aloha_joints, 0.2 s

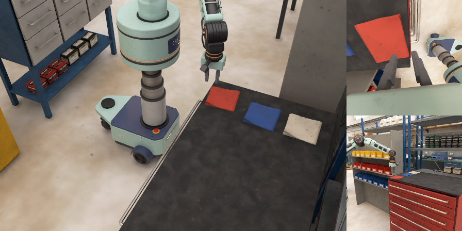R joints 25 51 -28 72 24 63 28, 536 -441 1073, 0 0 -100, -99 -10 0, 30. Torso joints 245. Camera 916 -1556 2025, -32 64 -70, 90 44 -1
[0.444, 0.882, -0.493, 1.260, 0.425, 1.099, 0.494, 0.37, 0.245]

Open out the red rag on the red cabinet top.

[0.454, 0.911, -0.488, 1.244, 0.425, 1.092, 0.487, 0.37, 0.245]
